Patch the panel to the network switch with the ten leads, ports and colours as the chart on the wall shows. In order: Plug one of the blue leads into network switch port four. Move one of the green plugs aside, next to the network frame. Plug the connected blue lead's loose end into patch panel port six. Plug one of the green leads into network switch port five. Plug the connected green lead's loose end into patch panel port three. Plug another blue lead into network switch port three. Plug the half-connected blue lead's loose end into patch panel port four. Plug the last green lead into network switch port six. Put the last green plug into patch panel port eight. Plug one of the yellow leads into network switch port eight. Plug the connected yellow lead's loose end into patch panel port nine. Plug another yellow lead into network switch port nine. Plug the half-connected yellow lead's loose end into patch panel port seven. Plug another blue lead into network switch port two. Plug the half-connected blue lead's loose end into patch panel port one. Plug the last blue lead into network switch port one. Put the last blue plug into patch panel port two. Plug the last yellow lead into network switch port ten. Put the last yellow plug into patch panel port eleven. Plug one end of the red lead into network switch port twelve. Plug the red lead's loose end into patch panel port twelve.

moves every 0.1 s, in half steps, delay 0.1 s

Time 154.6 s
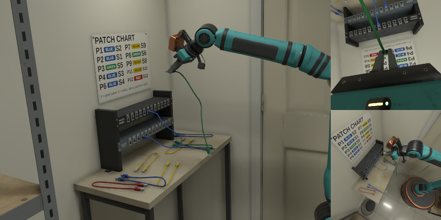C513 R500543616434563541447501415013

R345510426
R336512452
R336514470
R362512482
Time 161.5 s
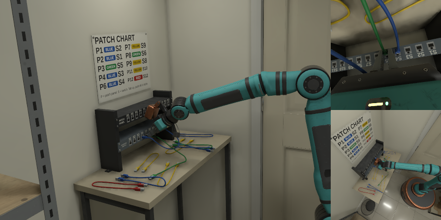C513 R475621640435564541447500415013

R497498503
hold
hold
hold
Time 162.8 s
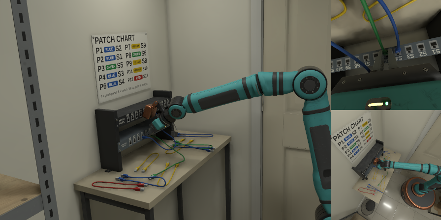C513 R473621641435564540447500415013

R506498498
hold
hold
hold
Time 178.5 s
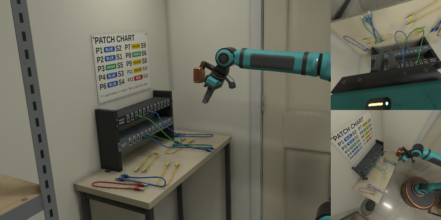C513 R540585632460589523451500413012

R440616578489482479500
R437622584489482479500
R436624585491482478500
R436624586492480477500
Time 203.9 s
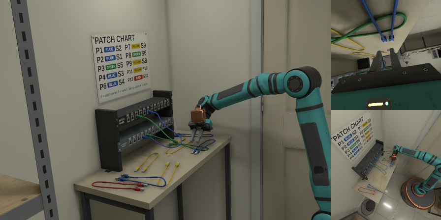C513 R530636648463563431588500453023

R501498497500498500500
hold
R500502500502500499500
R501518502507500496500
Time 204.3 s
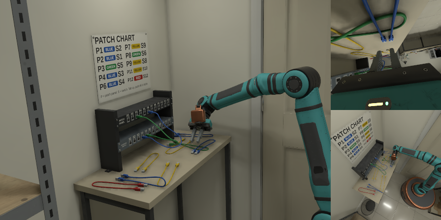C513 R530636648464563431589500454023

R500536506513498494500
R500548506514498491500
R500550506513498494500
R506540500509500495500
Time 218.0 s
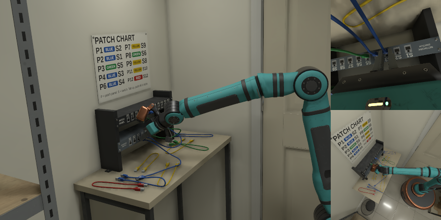C513 R466620626433560543446500416013

hold
R496498506
R489498509
R485498511
R483498511
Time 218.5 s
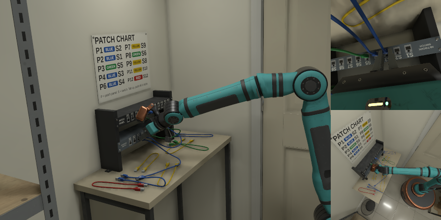C513 R466620627433561543446500416013

hold
hold
R498498504
R502498500502500502500
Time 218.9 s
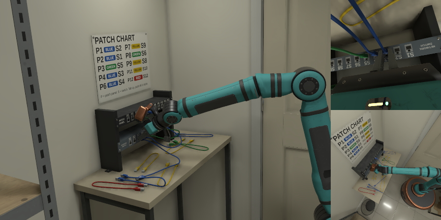C513 R465620627433561543446500416013

R506498498
R508498498
hold
hold
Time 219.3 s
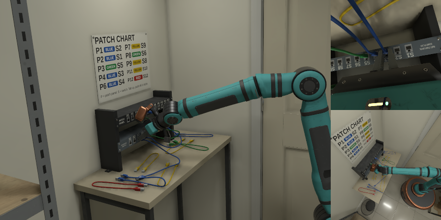C513 R465620627433560543446501416013

hold
R504496500500500500500
hold
hold
hold
R502496500
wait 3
R506498498498500500510
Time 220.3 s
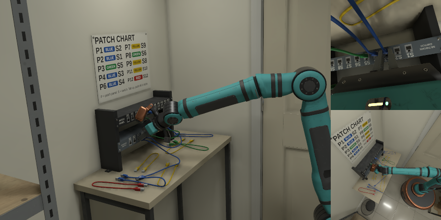C513 R465620627433560544446501416013

R508494496
R514478493
R517458485
R504452454
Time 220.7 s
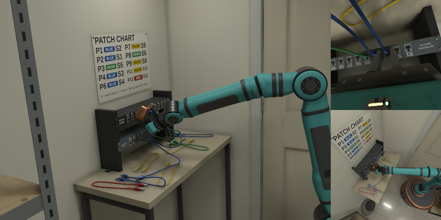C513 R466618626433560543446501416023

R488456419500498498500
R476470385498490496500
R473478368496478494500
R487488381495462492500
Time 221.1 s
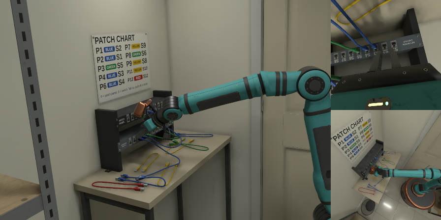C513 R463613611432561540450501414023

R504494404495450490500
R520500428494440487500
R526502438494436487500
R528502443495434486500
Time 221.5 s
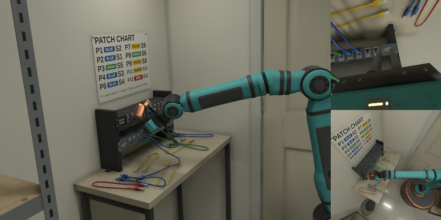C513 R465613598429567519476501403023

R531504443497428484500
R535504435499420482500
R539504428502410480500
R542504422502404479500
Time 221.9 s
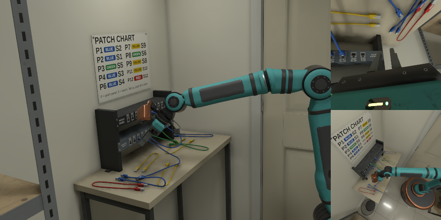C513 R470615588434574491516502401023

R544506422504402480500
R543506423506402480500
R543506430510410483500
R537504444508426486500
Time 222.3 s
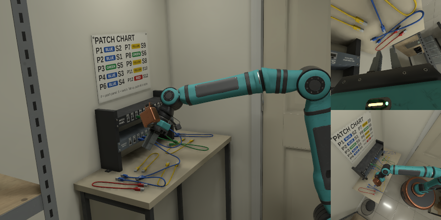C513 R476616576454582465563502422023

R528502459506444489500
R517500477
hold
hold
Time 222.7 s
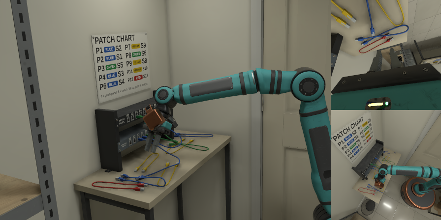C513 R479617571467585458579500439023

hold
R502498500500498500500
hold
hold
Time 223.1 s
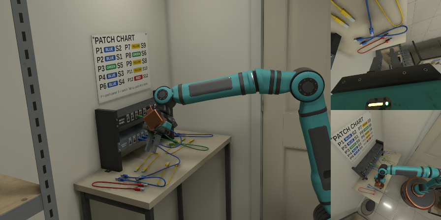C513 R479617570468585457580500440023

E495500
E474500
E443500
E409500
E386500
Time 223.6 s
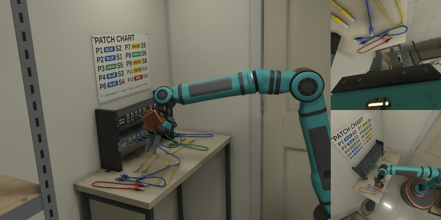C513 R479617570468585457580500440023

E380500
E392500
E420500
hold
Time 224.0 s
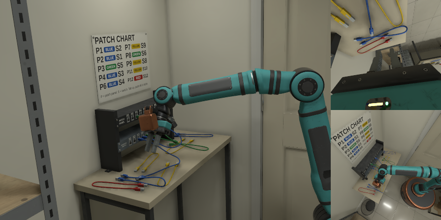C513 R479617570468585457580500440023

hold
hold
hold
hold
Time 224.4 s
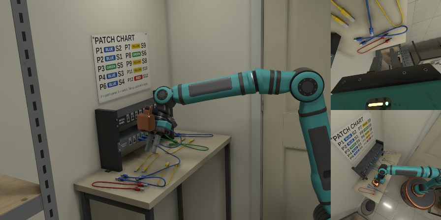C513 R479617570468585457580500440023

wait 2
R495522506505514506500
R482550513510528513500
R469588522516548521500
R461612528521560525500
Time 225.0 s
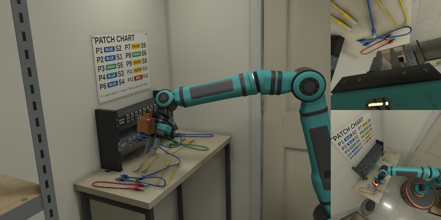C513 R476623572460584465572506431023

R460616525519552523500
R463606515515536516500
R468586509
R478564504
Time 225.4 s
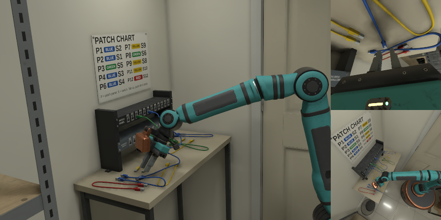C513 R470641575446582483554518418023

R487538501
R496518500501502503477
hold
hold
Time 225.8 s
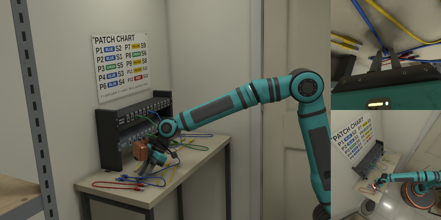C513 R468646575445582485552520417023

R502498501500500500500
hold
hold
hold
hold
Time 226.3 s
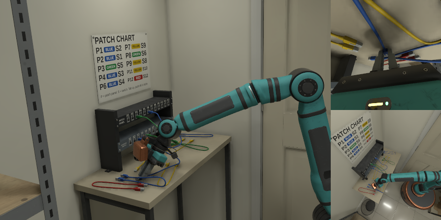C513 R468646575445582484552519417013

R502474501
R503448502500502500500
R503412507498512499500
R505386515497524498500
R504362528492544498500
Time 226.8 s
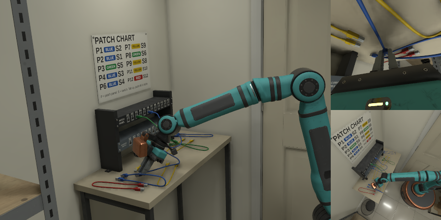C513 R468638576445582486550519415013

R506346542489560499500
R508336553487574498500
R508334557487580499500
R509336565487582501500
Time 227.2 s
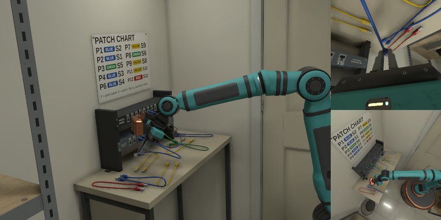C513 R468615582444583498521513403013

R510344575488582502500
R516364595488576503500
R519392613490568505500
R524426628493554505500
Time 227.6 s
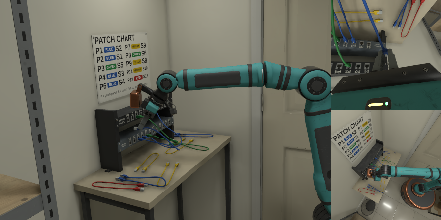C513 R470592594446583516479505402013

R526454636495544503500
R527476639497534503500
R527492638496528502500
R521514620498522501500
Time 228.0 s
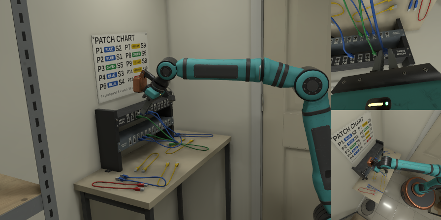C513 R473584614450582526456501410013

R515534596498516501500
R507548562
R501550538
R500536519
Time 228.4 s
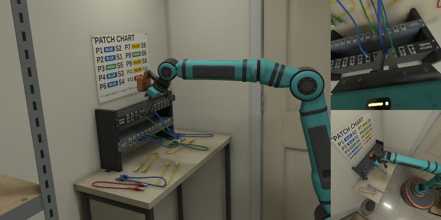C513 R475590629451583529449500414013

hold
hold
hold
hold
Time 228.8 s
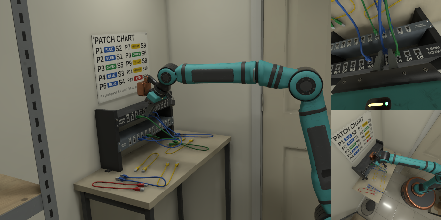C513 R475593630452583529448500414013

hold
R499496503501502502500
R498494504
R494494506
R491496505500502500500
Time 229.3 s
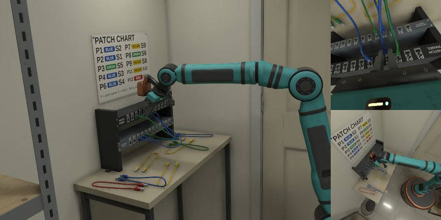C513 R474593631451582530448500415013

R488496507
R488498507
R489496509
R491496508
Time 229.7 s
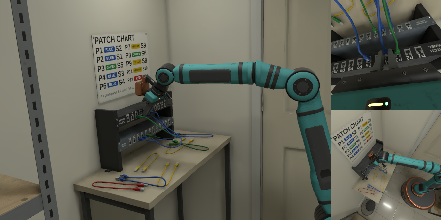C513 R472593632452582530447500415013

R493498507
R496498505501500502500
hold
hold
hold
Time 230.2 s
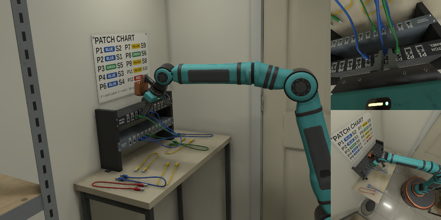C513 R471593633452582530447500415013

R494498506
R489498509
R486498511
R484498512
hold
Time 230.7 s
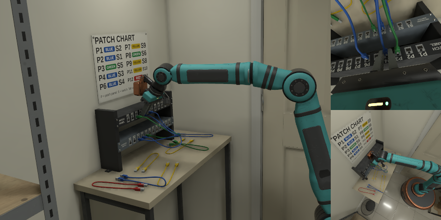C513 R470593633452583530447500415013

hold
R496498505
R501498502
R504498500
R506498499
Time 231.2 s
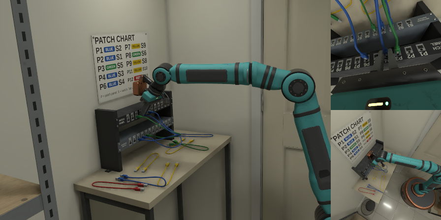C513 R470593634452583530447500415013

R506498499
R506498499
hold
hold
